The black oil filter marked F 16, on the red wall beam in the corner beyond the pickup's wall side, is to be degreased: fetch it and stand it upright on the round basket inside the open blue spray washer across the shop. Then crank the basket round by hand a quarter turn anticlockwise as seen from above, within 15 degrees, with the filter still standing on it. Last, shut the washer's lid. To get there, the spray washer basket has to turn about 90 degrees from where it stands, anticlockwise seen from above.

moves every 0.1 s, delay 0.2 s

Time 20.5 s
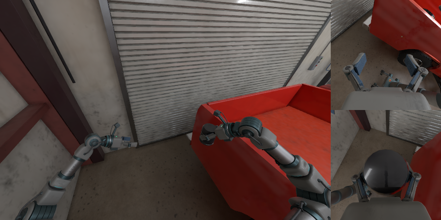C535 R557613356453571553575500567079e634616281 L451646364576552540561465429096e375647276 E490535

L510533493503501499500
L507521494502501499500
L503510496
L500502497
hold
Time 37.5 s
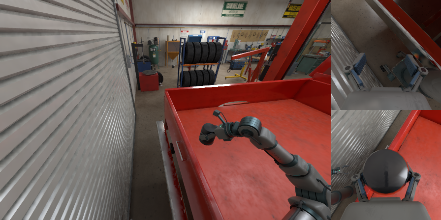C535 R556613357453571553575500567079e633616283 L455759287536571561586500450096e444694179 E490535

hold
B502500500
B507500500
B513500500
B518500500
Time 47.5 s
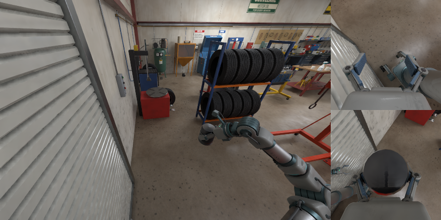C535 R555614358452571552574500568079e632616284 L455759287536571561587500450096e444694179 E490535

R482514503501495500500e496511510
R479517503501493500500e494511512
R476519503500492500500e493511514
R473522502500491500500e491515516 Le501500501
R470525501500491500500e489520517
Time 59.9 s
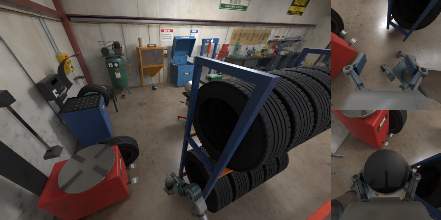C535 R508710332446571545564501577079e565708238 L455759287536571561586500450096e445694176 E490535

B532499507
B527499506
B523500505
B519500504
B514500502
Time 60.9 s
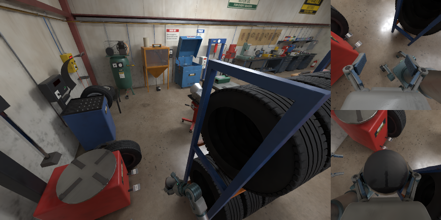C535 R508710332446571545564501577079e565708241 L456759287536571561586500450096e445694179 E490535

hold
hold
B504500500
B512500499
L500499500 B520499499
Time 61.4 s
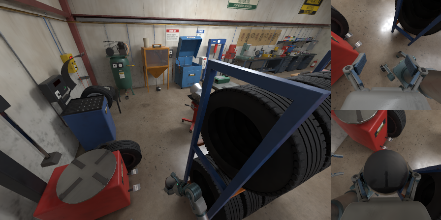C535 R508710332446571545564501577079e565708242 L456759287536570561586500450096e445694179 E490535

B528499498
B536499498
B544499497
B551498497
B556498497
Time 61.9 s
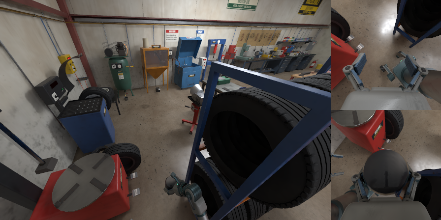C535 R508710332446571545564500577079e565708240 L456759288536570562587500450096e446694178 E490535

B561498496
B564498496
B567497496
B568497496
B569498496
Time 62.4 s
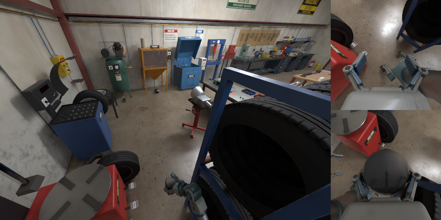C535 R508710332446571545564500577079e565708238 L456759288536570561587500450096e446694176 E490535

B568498496
B567497496
B564497496
B559498496
B554498496
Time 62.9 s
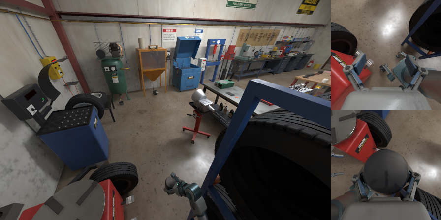C535 R508710332446571545564501577079e565708241 L456759287536571561586500450096e446694179 E490535

B549498497
B543499498
B535499498
B527499498
B519499499
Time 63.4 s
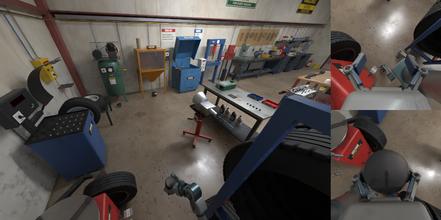C535 R508710331446571545564501577079e565708239 L456759287536571561586500450096e446694176 E490535

R501497496 B510500499
hold
hold
hold
hold
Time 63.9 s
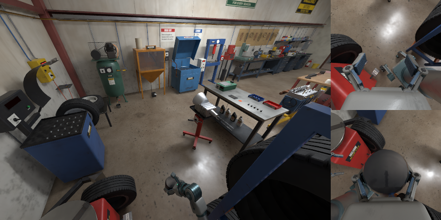C535 R508710331446571545564501577079e565708241 L456759287536571561586500450096e445694179 E490535

hold
hold
hold
hold
B502500500
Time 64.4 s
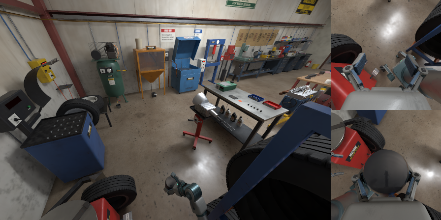C535 R508710332446571545564501577079e565708241 L456759287536571561586500450096e445694179 E490535

B511501498
B524501496
B537501495
B547502494
B555503492
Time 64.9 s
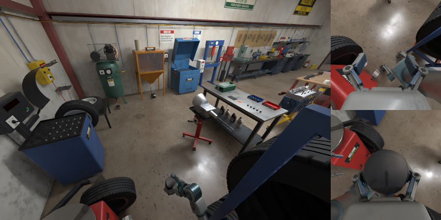C535 R508709333446570546564500577079e564708242 L455758289535570562587500450096e445694180 E490535

B559503491
B562502492
B561502492
B557502492
B549502493
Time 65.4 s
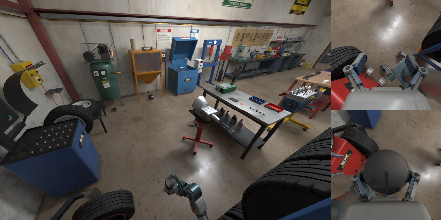C535 R508710332446571545564500577079e566708239 L456759288536570561587500450096e447694176 E490535

B540502494
B529501496
B516501498
B506500499
B505499499
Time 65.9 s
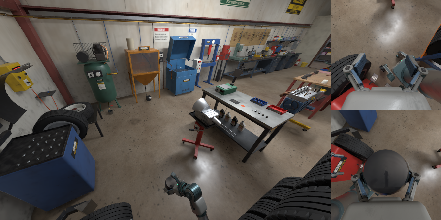C535 R508710331446571545564501577079e566708239 L456759286536571561586500450096e446694177 E490535

B511499499
B518498499
B525497499
B532496498
B538496497
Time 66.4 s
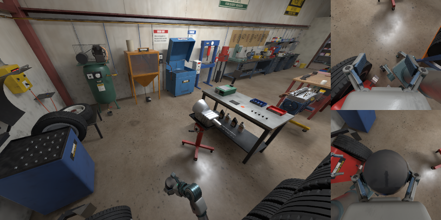C535 R508710333446570546564500577079e564708244 L456758289536570562587500450096e445694181 E490535

B544495497
B549494497
B553494497
B557493496
B561493496
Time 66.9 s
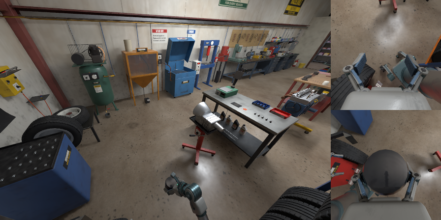C535 R508710332446571545564500577079e565708240 L456759288536570562587500450096e446694177 E490535

B565492496
B567492496
B568492495
B570492495
B571491496
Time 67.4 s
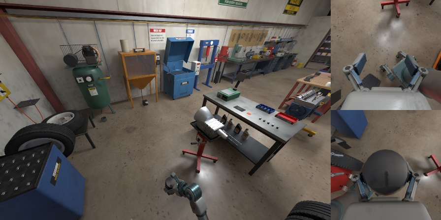C535 R508710332446571545564500577079e565708238 L456759287536570561586500450096e446694176 E490535

B571491496
B570492495
B568492495
B566492496
B564492496
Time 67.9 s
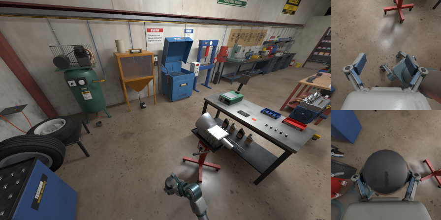C535 R508710332446571545564501577079e565708238 L456759287536571561586500450096e446694175 E490535

B561493496
B557494496
B553494497
B548494497
B543495497
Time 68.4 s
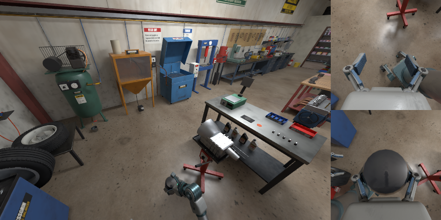C535 R508710331446571545564501577079e565708238 L456759287536571561586500450096e445694175 E490535

B537496497
B531496498
B525497499
B519498499
B512499499
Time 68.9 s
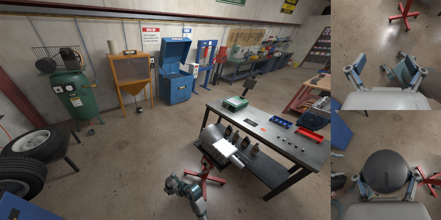C535 R508710331446571545564501577079e565708239 L456759287536571561586500450096e445694177 E490535

B505499499
B503500500
B507501500
B513502499
B520502498
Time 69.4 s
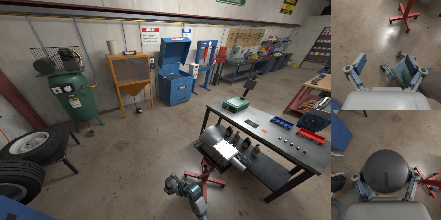C535 R508710332446571545564500577079e564708242 L455759288536570561586500450096e445694180 E490535

B526502497
B532503497
B537504497
B543505496
B547505495
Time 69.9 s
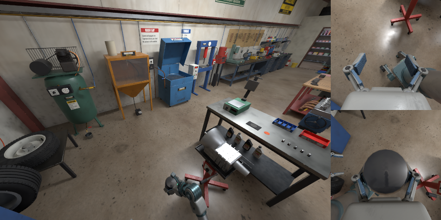C535 R508710332446571545564500577079e564708242 L456759288536570561587500450096e445694180 E490535

B552506495
B556506495
B559506495
B562506494
B565507494
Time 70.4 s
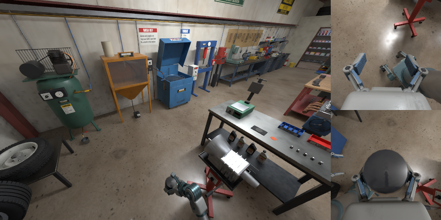C535 R508710332446571545564500577079e565708239 L456759288536570561587500450096e446694177 E490535

B568507494
B570507494
B571508493
B572508493
B572508494
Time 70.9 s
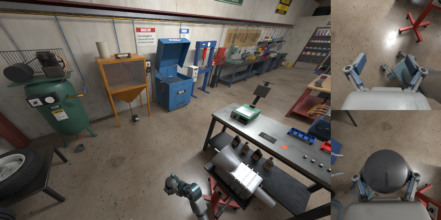C535 R508710332446571545564500577079e566708238 L456759288536570561586500450096e447694176 E490535

B571507494
B570507493
B569507493
B567507494
B564507495
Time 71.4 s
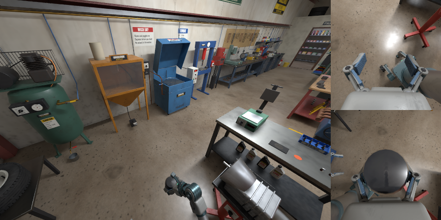C535 R508710332446571545564500577079e566708238 L456759287536570561586500450096e447694176 E490535

B561507495
B558506494
B554505495
B549505496
B544505496
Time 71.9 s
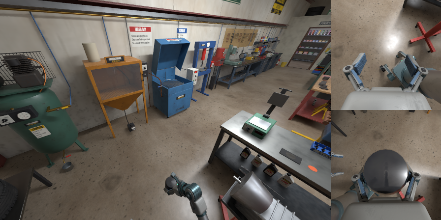C535 R508710332446571545564501577079e566708238 L456759287536571561586500450096e447694176 E490535

B540504496
B535504497
B529503497
B523503498
B517502498
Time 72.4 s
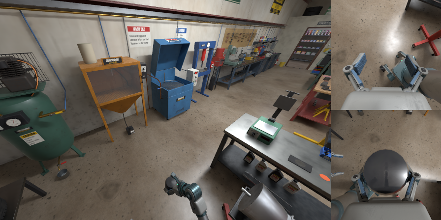C535 R508710331446571545564501577079e565708239 L456759287536571561586500450096e446694177 E490535

B511501499
hold
B502500500
B504500499
B507499499
